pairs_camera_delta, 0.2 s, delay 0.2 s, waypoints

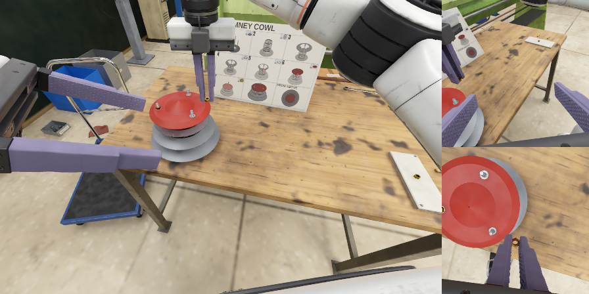R -36 -135 467, 1 66 75, 100 3 -3, 12. L -114 -30 256, 79 10 60, 41 64 -65, 128. Base. Camera 473, 0 -65 -76

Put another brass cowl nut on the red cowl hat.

R: position x=-44 y=-1 z=-4 rotation rx=+0.9 ry=-7.4 rz=-8.2 grip=-4 | L: position x=+0 y=+0 z=+0 rotation rx=+0.0 ry=+0.1 rz=+0.0 | base forward=+0 left=+0 turn_left=+0.0
